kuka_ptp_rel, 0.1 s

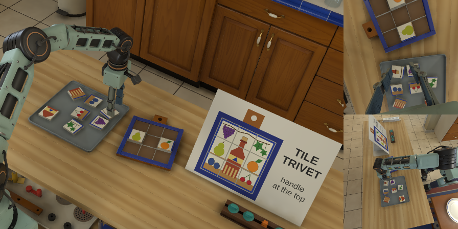R joints -29 64 -42 65 41 66 64, 658 81 78, -1 -1 -100, -97 -22 1, 57. Torso joints 421. Base. Camera -316 -600 1223, 65 30 -70, 54 -83 14

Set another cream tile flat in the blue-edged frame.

PTP_REL {A1 -1.20, A2 1.61, A3 -0.13, A4 -3.25, A5 0.37, A6 1.07, A7 4.13}
